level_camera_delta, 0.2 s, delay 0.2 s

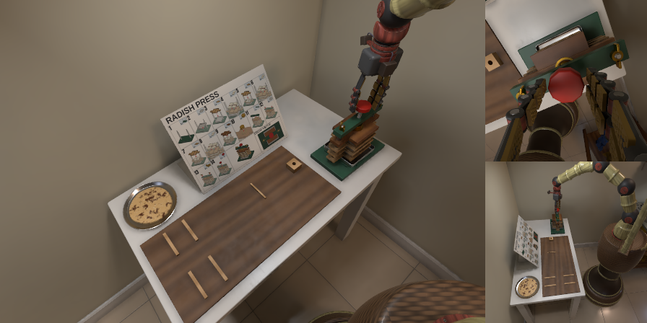R 330 563 655, -1 100 1, 96 1 27, 57. Camera 801, -6 78 62, 100 8 0

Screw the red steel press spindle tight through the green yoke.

R500501500501402499500
